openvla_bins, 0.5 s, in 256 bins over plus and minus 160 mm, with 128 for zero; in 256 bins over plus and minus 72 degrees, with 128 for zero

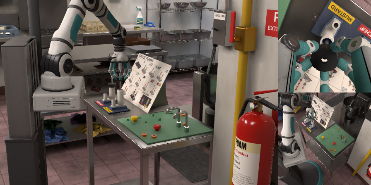R -107 -88 2289, 3 98 17, -7 -17 98, 42, tips 0 -29 145, 27 -8 145, 17 24 146, -17 23 146, -28 -9 146. Base. Camera 756, 0 -96 -28

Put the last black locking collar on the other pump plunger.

125 167 138 132 134 120 44 128 128 128 128 128 128 128 128 128 128 128 128 128 128 128 128 128 128
